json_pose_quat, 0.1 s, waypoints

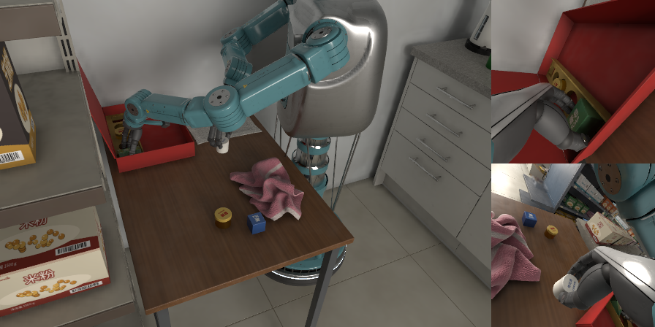R 333 216 117, 0 0 -100, 51 86 0, 32, tips 15 22 124, 21 69 126, 5 69 125. L 642 195 45, 23 30 -93, -42 89 18, 55, tips 15 -12 125, 20 -82 125, 4 -82 125. Base. Camera 268 1193 827, -1 -77 -63, -100 -2 4
{"right": {"position": [0.333, 0.216, 0.117], "rotation": [0.001, 0.262, 0.965, -0.001], "gripper": 0.032, "thumb": [0.015, 0.022, 0.124], "index": [0.021, 0.069, 0.126], "middle": [0.005, 0.069, 0.125]}, "left": {"position": [0.642, 0.195, 0.045], "rotation": [0.143, -0.200, 0.961, 0.124], "gripper": 0.055, "thumb": [0.015, -0.012, 0.125], "index": [0.020, -0.082, 0.125], "middle": [0.004, -0.082, 0.125]}, "base": [0.000, 0.000, 0.000]}

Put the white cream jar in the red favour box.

{"right": {"position": [0.332, 0.216, 0.117], "rotation": [0.004, 0.262, 0.965, -0.002], "gripper": 0.018, "thumb": [0.016, 0.035, 0.122], "index": [0.021, 0.059, 0.124], "middle": [0.005, 0.065, 0.123]}, "left": {"position": [0.641, 0.195, 0.052], "rotation": [0.143, -0.200, 0.961, 0.125], "gripper": 0.065, "thumb": [0.015, -0.004, 0.124], "index": [0.021, -0.084, 0.126], "middle": [0.004, -0.082, 0.126]}}
